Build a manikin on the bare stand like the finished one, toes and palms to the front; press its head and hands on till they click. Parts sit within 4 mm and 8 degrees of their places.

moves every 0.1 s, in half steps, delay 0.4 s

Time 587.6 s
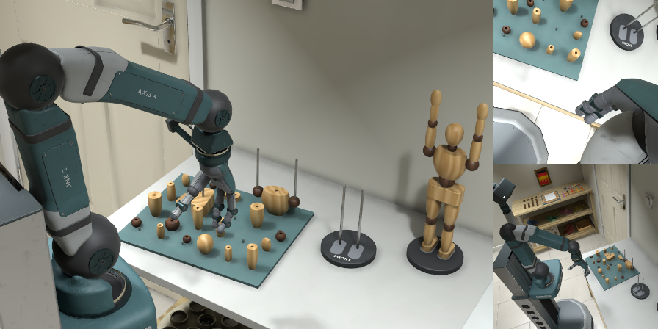C532 R471730570455582465565557550096t515488623i521606624m504606625e415631522

hold
R500496500
R500482500e500482500
R500466500e500464500
R500452500e500454500
R500444500e496456498
R500446500e496456498
R500454500e500456500
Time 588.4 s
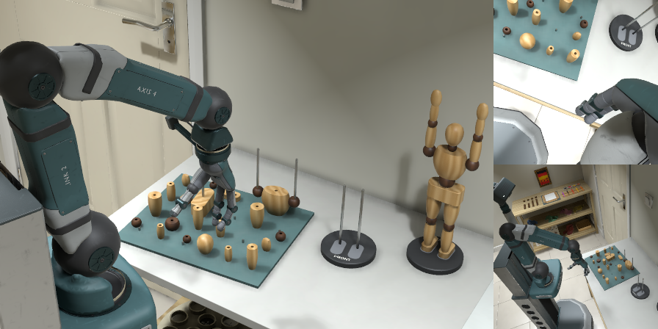C532 R471727570455582465565557550096t515488623i521606624m504606625e415631522

R500460500e502456502
R500458500e502456500
R500460500e502456502
R500470500e506456504
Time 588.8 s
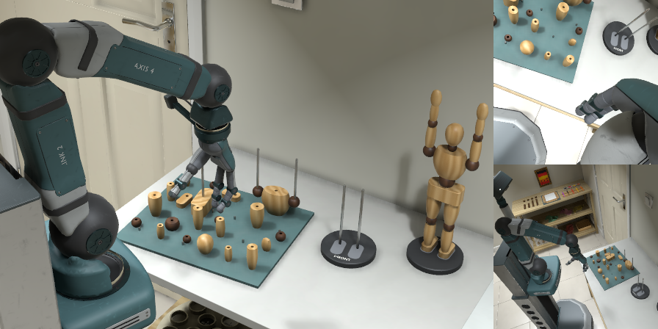C532 R471717570455582465565557550096t515488623i521606624m504606625e414621521

hold
hold
hold
hold
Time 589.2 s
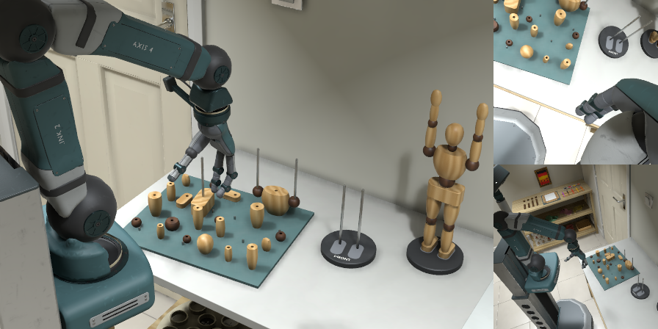C532 R471708570455582465565557550096t515488623i521606624m504606625e414612521

hold
hold
Ri499500500m500493500
Ri497500500m500467494
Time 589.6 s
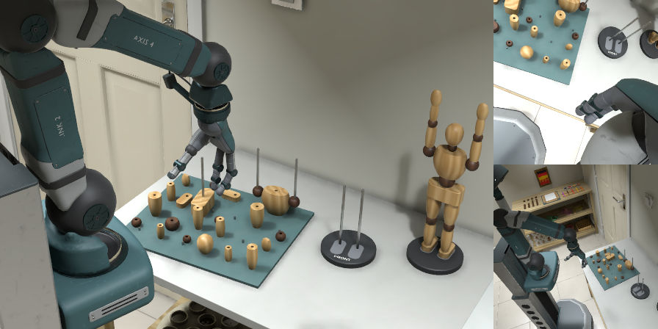C532 R471708570455582465565557550096t515488623i521606624m504606625e415609522

Ri495500500m501445473
Ri495500500m502450457
Rm502473461
hold
Rm500498492
Rm500499494
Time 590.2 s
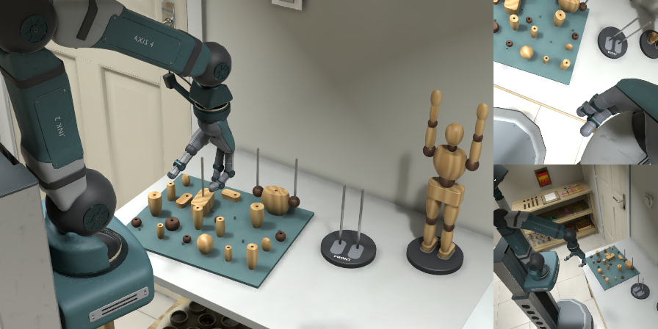C532 R471708570455582465565557550085t515488623i518605624m504571617e415609522

hold
hold
R518502531502496498500t500511502i500483502
R531506567504490494500
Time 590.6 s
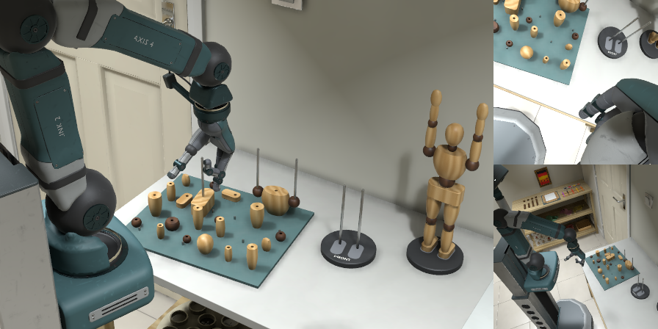C532 R471708570455582465565557550072t515488623i515605624m506544579e415609522

R527516592507484492500t500514501i500486501
R508522603511480491500t500510500i500490500
R492526606513480487500t500509499i500497499
R484530607517480487500t500509500i500497500
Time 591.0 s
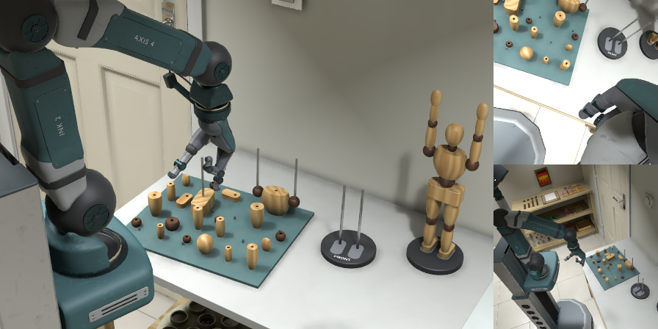C532 R472708571455582465565557551067t515490624i515601625m506544574e417608523

R480532605517482489500t500500499i500498500
R474532604517484489500t500504500i500492500m500500499
R470534604519484491500t499500500i500499500m500500501
R468536604521486492500t500507500i500495500m500500499
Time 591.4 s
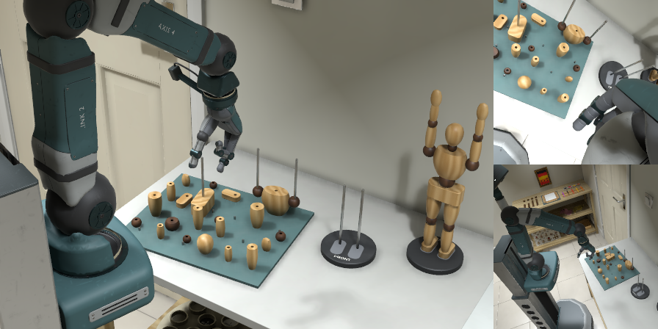C532 R476712592465587465561549562043t515506625i515584626m506544574e428608532

R466536602521488492500t500502500i500502500m500500501
R466538602521490494500
R466542600521490494500
R467546596520492496500
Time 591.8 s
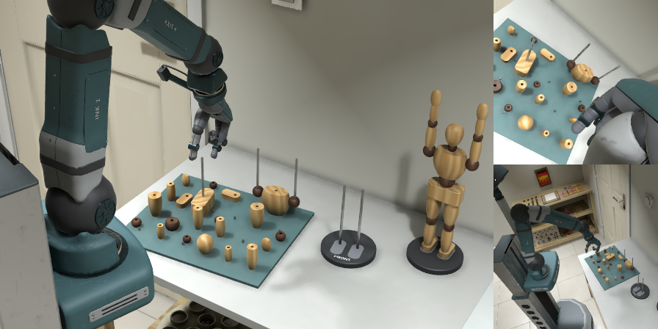C532 R472719613476593471555538575037t515510624i515579625m506544574e433609542

R469552592520494496500
R469558588520494498500
R471568584518494497500
R474574578518496497500
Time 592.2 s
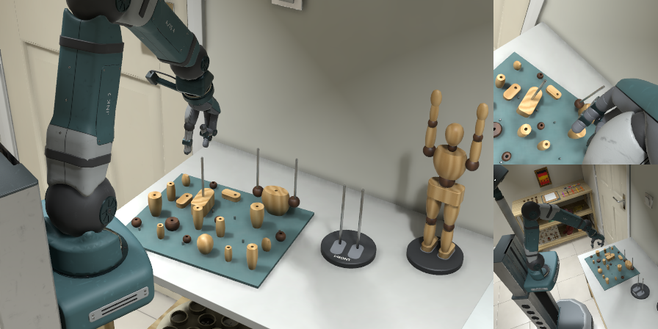C532 R467727634482597482550525583035t515512624i515581625m506543575e437612556

R477582570516498499500
R479588563514498499500
R482594553512498499500
R487600543512498499500
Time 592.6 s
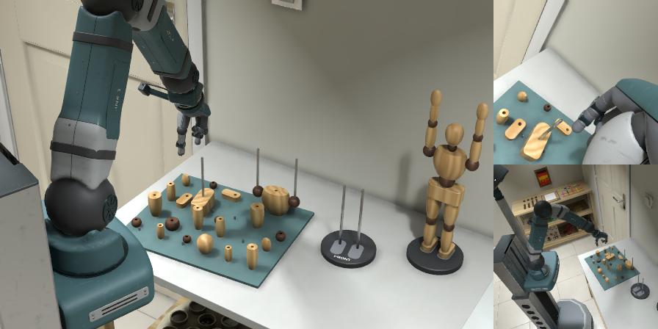C532 R461739652485599493546513588036t515512624i515581625m506544575e440620571

R489604533
R492606523506500500500
R495596514506500500500
R498580506
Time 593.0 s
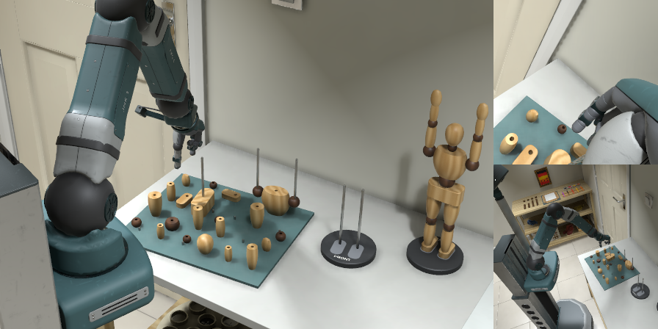C532 R457757666486599502544505589036t515512624i515581625m506544575e442632588

R500546502
hold
hold
hold
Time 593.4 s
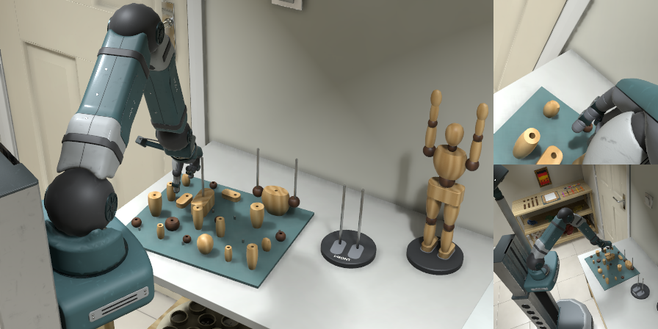C532 R455778671486599506544501590036t515512624i515581625m506544575e444648601

hold
hold
R500512498
R500522496
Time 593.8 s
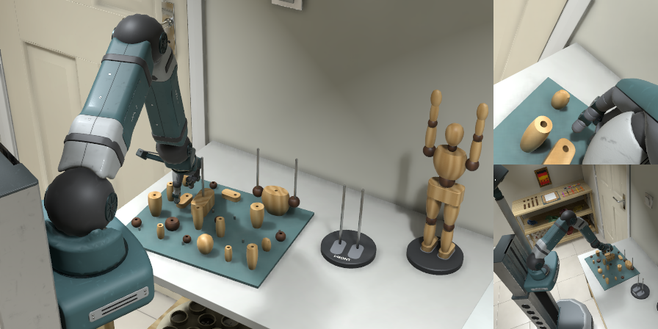C532 R455784672486599507544500590036t515512624i515581625m506544575e444653604

R500526498
R500520500
R500510500
hold
hold
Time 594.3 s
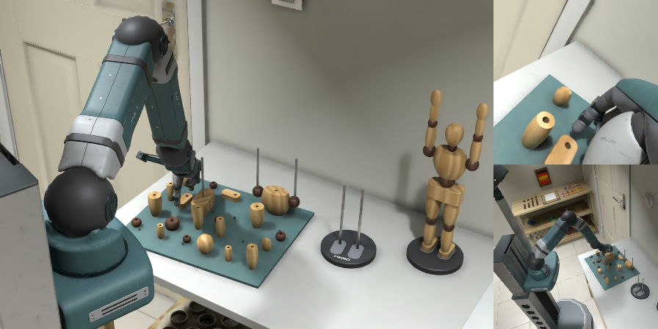C532 R455786671486599507544500590036t515512624i515581625m506544575e444655604

Rt500505500i500495500
hold
Ri500495500
Rt500501500i500499500
Rt500504499i500495499m500500498
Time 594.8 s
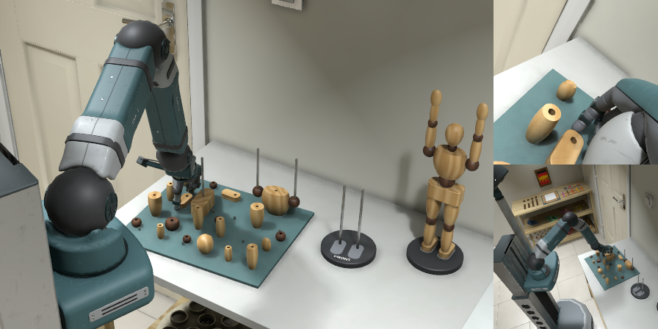C532 R455789671486599507544500590036t515512624i515581625m506544575e445657605

Rt500506499i500493499m500500497
Rt500507499m500500497
Rm500500497
Ri501493500m500500497
Rm500500497
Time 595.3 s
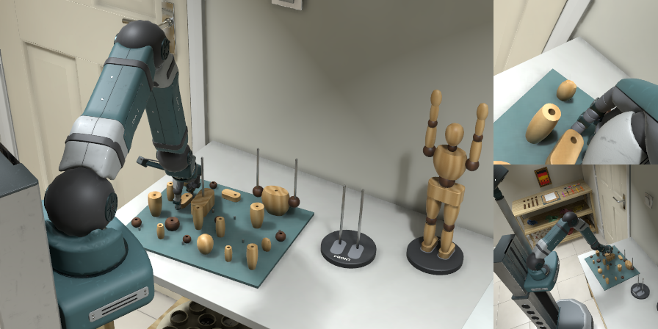C532 R455789671486599507544500590030t515515624i515577625m506544574e445657605

hold
Rm500500497
R500494500
R500480500m500500497
R500444500
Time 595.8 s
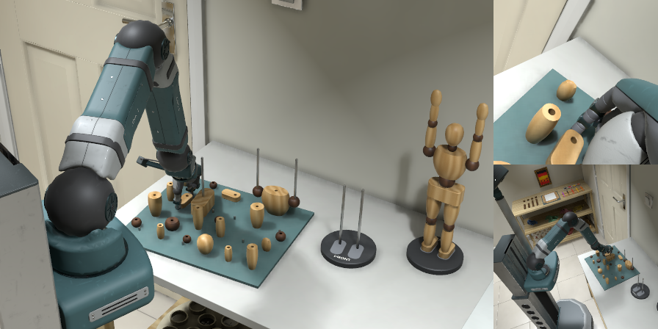C532 R455789671486599507544500590030t515516624i515577626m506544569e445657605

R502408500
R504390496
R510388495500502500500
R517390491500504500500
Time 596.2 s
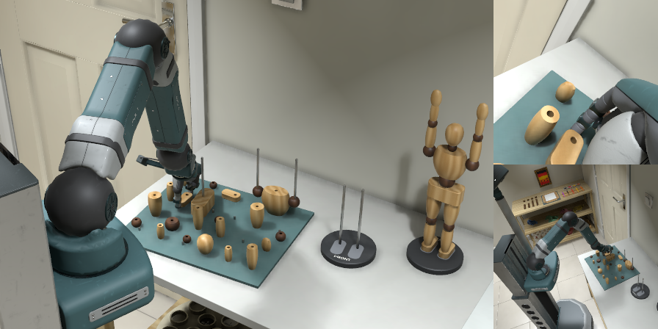C532 R455787671486599507544500590030t515516624i515576626m506544566e445656605

R525390488498506500500
R537396483498508500500
R552404478500510500500
R564418471500514500500
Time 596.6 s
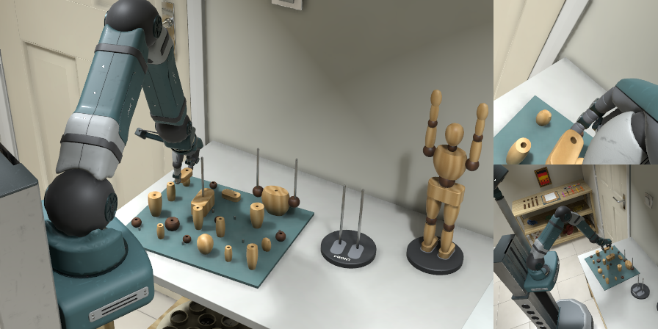C532 R456767671486599508545499590030t515516624i515576626m506544565e443640595

R577428464500518500500
R587444459498520500500
R596460455498520500500
R602476454500522500500
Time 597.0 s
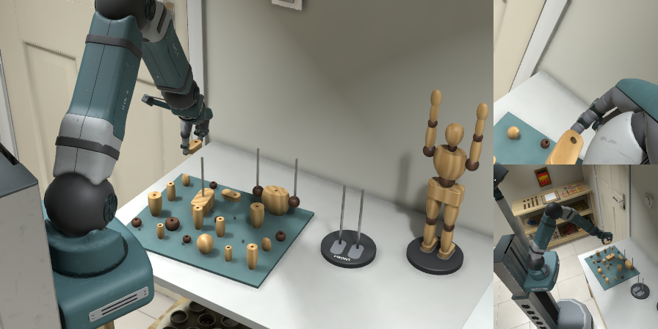C532 R464745667486599508549499587030t515516624i515576626m506544565e442627582

R606488452500524500500
R606498450500522500500
R606506450500522500500
R604512450500522500500
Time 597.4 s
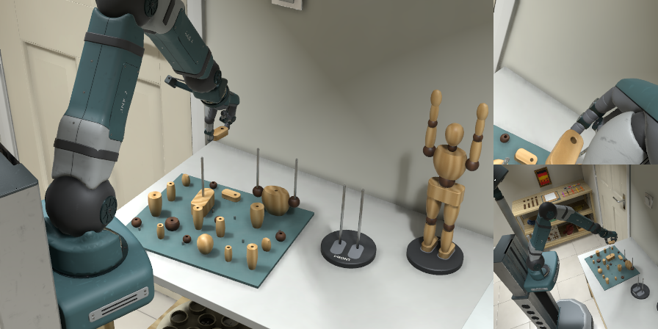C532 R480733659487599510561500580030t515516624i515576626m506544565e445621571

R606516450500522500500
R606518450500520500500
R604518450500520500500
R604516450500520498500
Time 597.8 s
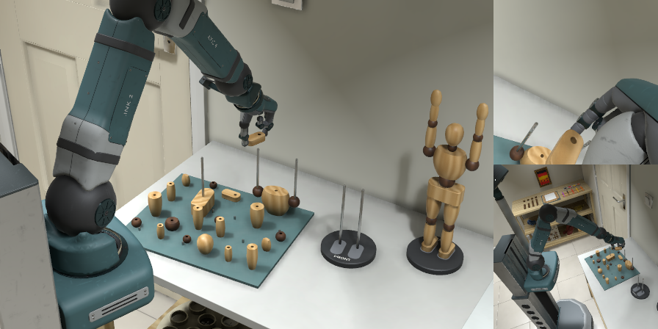C532 R501732650489599512573500568030t515516624i515576626m506544565e452621568

R604516450500520498500
R604518448500520500500
R602518450500518500500
R598520453500516498500
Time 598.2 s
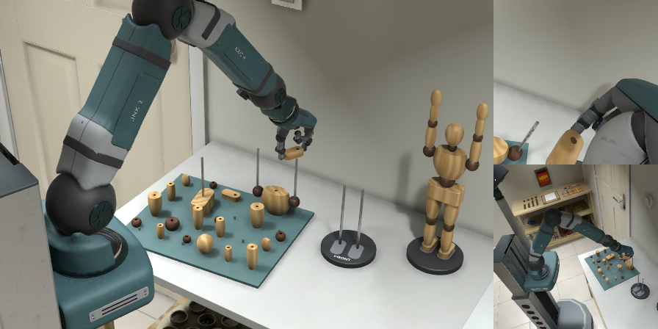C532 R522735640491599513583500556030t515516624i515576626m506544565e461624567

R586520456500514498500
R554520472500510500500
R521518488
R504510496
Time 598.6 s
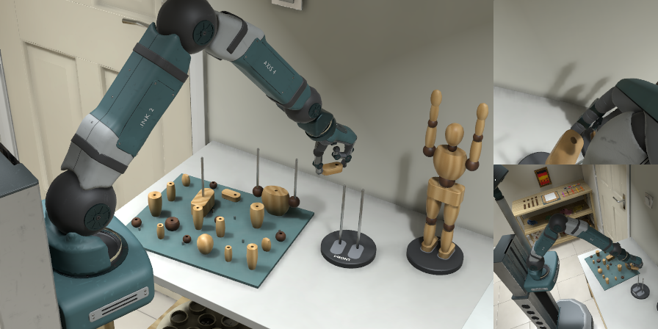C532 R543739630492599514590501544030t515516624i515576626m506544565e471630566

hold
hold
hold
R498504500
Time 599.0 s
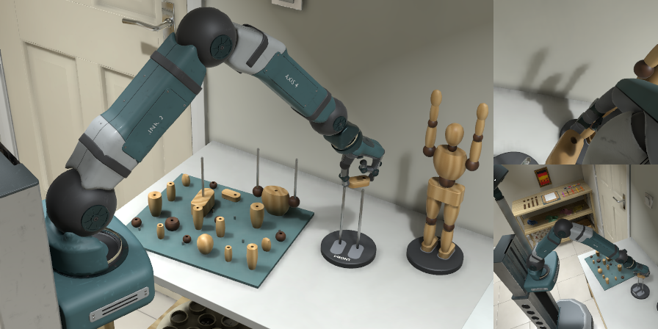C532 R555743625493599515593501537030t515516624i515576626m506544565e477635565

R496508500
R498512500
R500512500
R502510500
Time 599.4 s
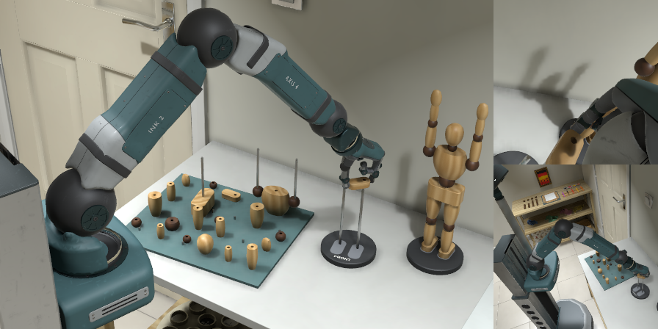C532 R555744625494599515593500537030t515516624i515576626m506544565e478635565

R502506500
R502508500
R500512500
hold
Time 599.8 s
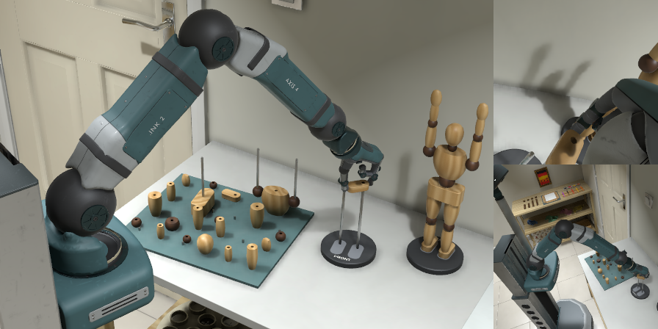C532 R555746624494599515593500537030t515516624i515576626m506544565e478636566

hold
R500500500
hold
R500502500
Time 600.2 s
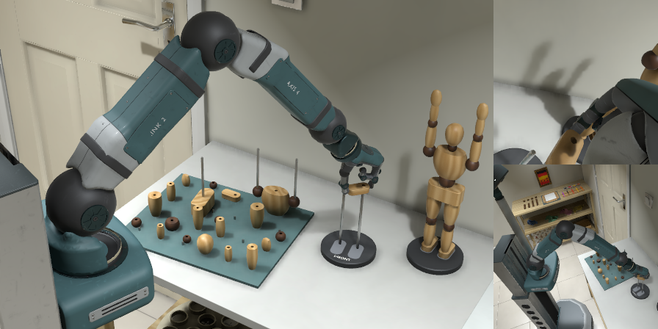C532 R555748625494599515593500537030t515516624i515576626m506544565e479637566

R500512500504506500500
R500524498510514503500
R500520498516520505500
R500508498520526506500
R498502498524526506500
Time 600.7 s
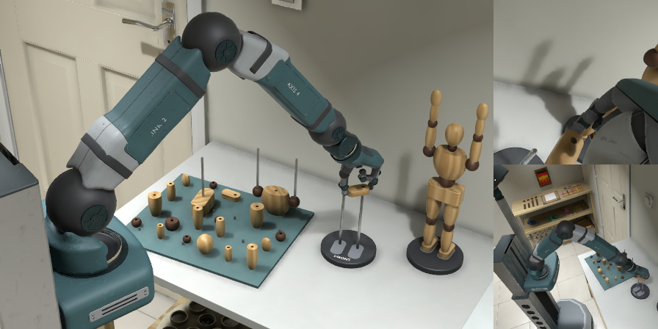C532 R555749625494599515593500537030t515516624i515576626m506544565e479637566

R498502498524526504500
R498502498522524504500
R500504498520520504500t502507500m500501499
R500524498512512501500
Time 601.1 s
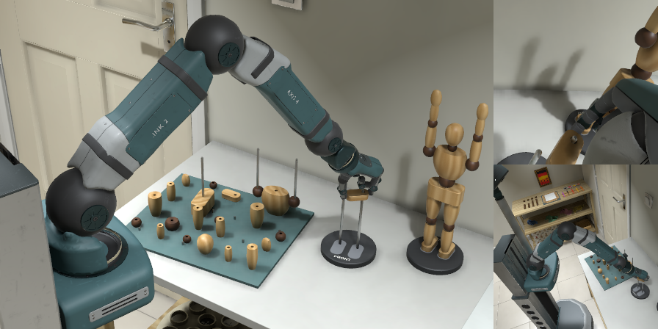C532 R555752625494596528597500522030t515515624i515576626m506544565e480638567

R500546500
R500566500
R500576500500500500500
R500582500
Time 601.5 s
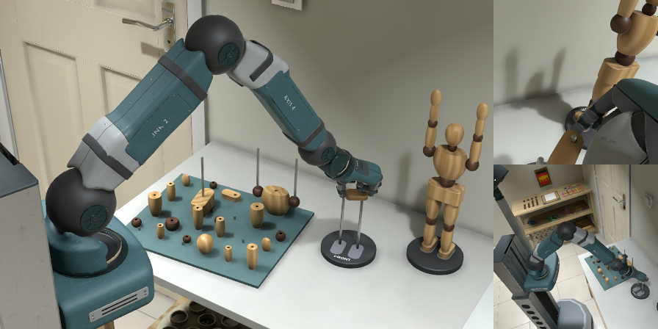C532 R555752625497590543600500507030t515515624i515576626m506544564e481638566

R500582500
R500582500t499507499
R500578498
R500566498
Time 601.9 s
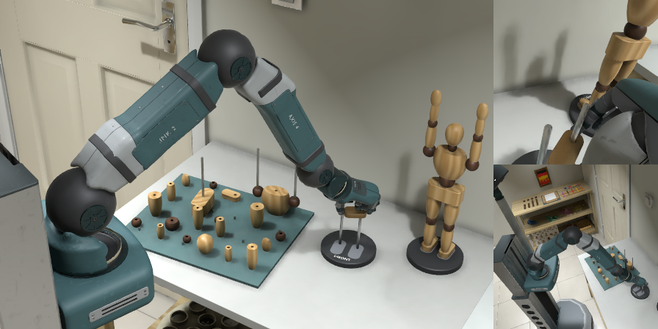C532 R555766625497590543600500506030t516515625i515576626m506545564e485646570

R500550500
R500528500
hold
hold
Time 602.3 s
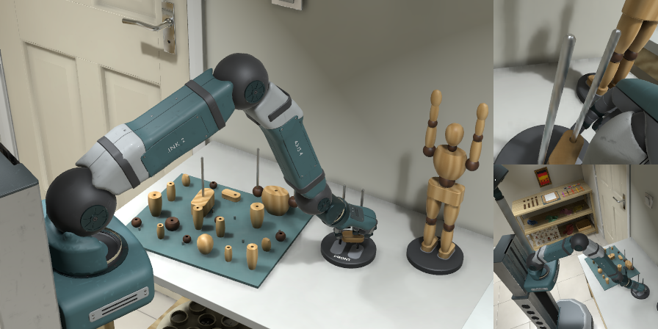C532 R555783625497590543600500506030t515516624i515576626m506545564e491659573

R500500498t501505500i501495499
R500498500t500502500i500498500
Rt500499500i500501500
R500498500t500497500i500503500
Rt500495500i500505500
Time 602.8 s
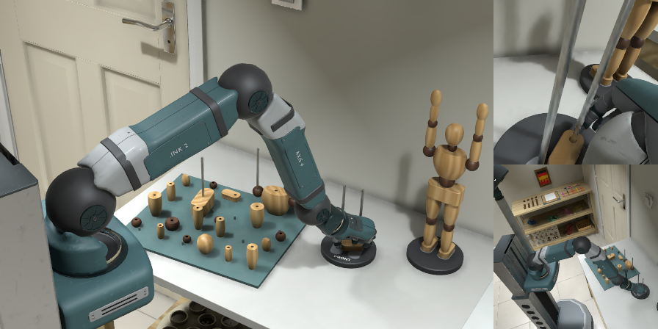C532 R555788625498590543600500506030t515515624i515576626m506545564e493664575

Rt500484500i500517500m500499504
Rt500487500m500500506
R498498500i500510499m500500506
R490490495498498502500m500500506
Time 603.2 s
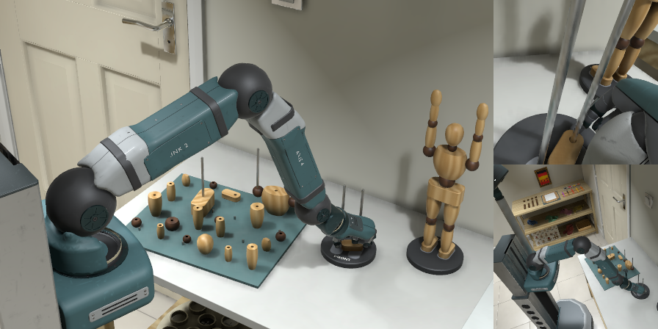C532 R555787625497590543600500506033t515514625i515578626m506545564e493664574

R483478489494496502500
R479470484492494501500
R477468482492494501500m500500501
R475470484492494501500m500500501
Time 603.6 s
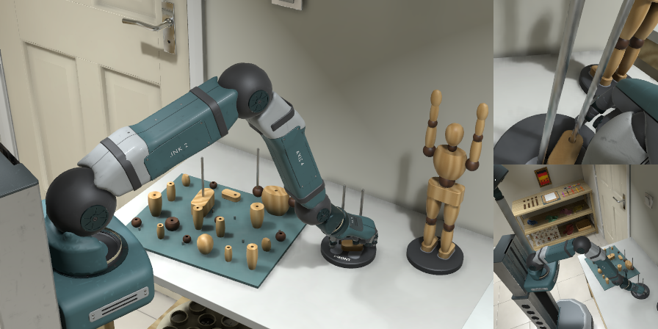C532 R555787625497590543600500506054t515500625i515594626m506544570e493664574

R471472486492492501500
R466482495494492500500
R465490507498492498500
R472506520498490496500
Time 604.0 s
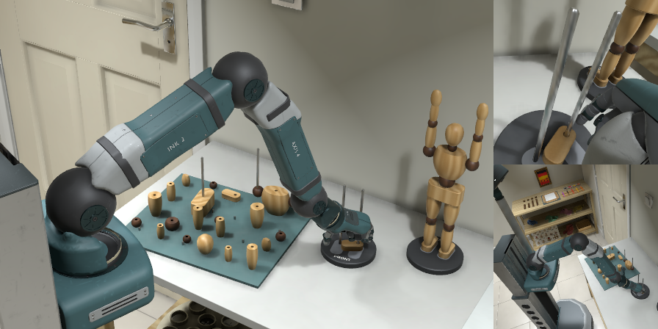C532 R551782622495592539600501510055t515499625i515594625m506544573e490657573

R482518529498488494500
R494528532499488492500
R498534526497486492500
R499536514495486490500
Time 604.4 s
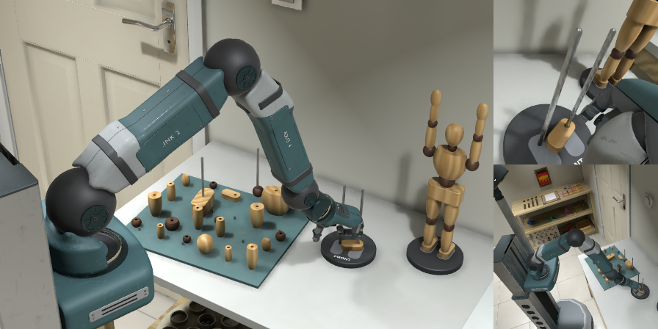C532 R544778621493593535599501515055t515499625i515594625m506544574e487651572

R496534500493486489500
R491522485489484489500
R486508475485482489500
R487502467483480487500
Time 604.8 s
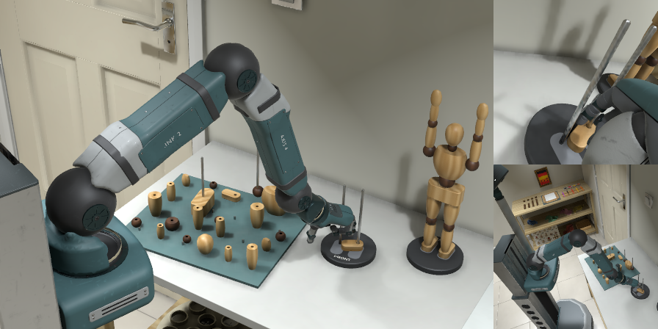C532 R542783626495594533597497524055t515499625i515594625m506544574e488656576

R489502465483482487500
R498500468489490491500
R504500472
R503500482
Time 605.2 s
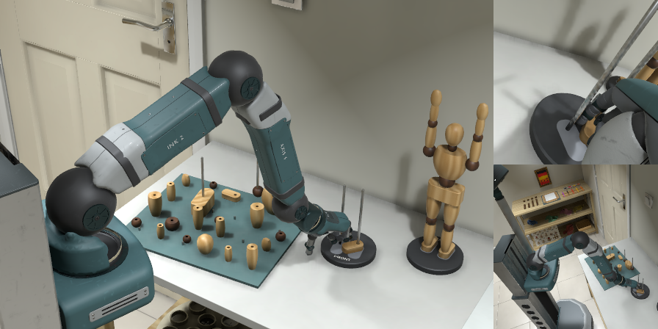C532 R541788624499597525593491535055t515499625i515594625m506544574e489659577

hold
R500494498500500500500
R496486500
R496474500
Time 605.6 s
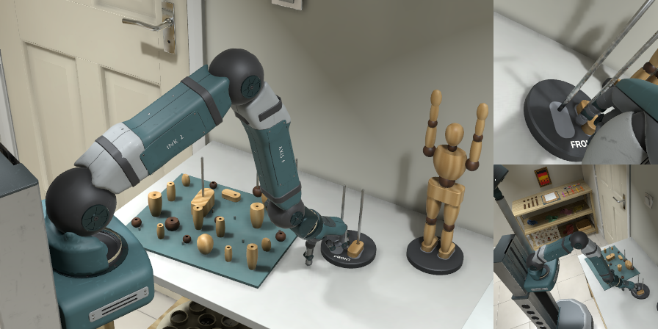C532 R540788617504598517589489544055t515499625i515594625m506544574e489657575

R498466502
R500474502
R500490500
hold
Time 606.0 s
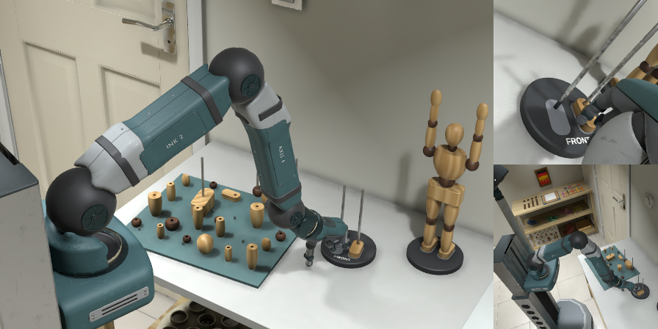C532 R540787616504598517589489544055t515499625i515594625m506544574e489656574

hold
R491464509498496500500t500511500i500487500
R482428521498494500500
R467412538498490500500t500511500i500488500
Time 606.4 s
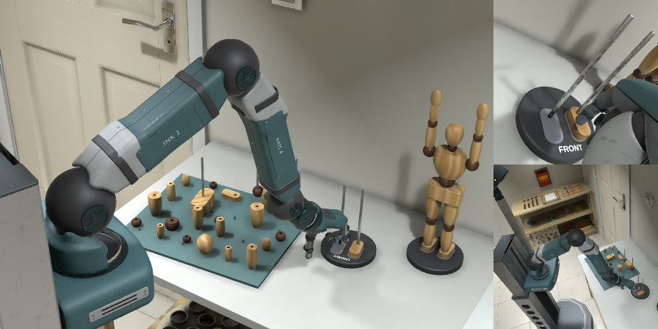C532 R539782616504598517589489544055t515499625i515594625m506544574e487652573

R454418551498486502500t500510500i500494500
R445426562496482504500t500510500i500495500
R439434567496480504500t500503500i500495500
R436440573498480502500t500502500i500496500
